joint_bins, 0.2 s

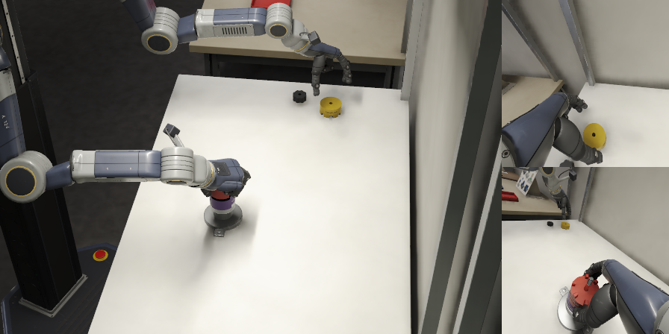R joints 24 36 -57 68 66 -62 -28, 500 7 96, -24 26 -94, 61 79 6, 50, tips 15 14 124, 24 79 125, 6 79 125, -10 43 56, -22 42 51. L joints 49 28 -28 69 0 -56 49, 559 484 89, 28 -15 -95, -47 -88 0, 84, tips 15 3 125, 24 -96 126, 7 -96 125, -10 -40 66, -21 -39 60. Torso joints 740. Base. Camera 1199 -1140 1357, -36 65 -67, 88 47 -1

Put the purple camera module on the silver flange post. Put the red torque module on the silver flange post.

123 134 130 120 137 121 116 94 128 128 128 128 128 128 128 128 128 128 128 128 128 128 128 128 128 128 128 128 128 128 223 128 128 128 128 128 128 128 128 128 128 128 128 128 128 128 128 128 128 128
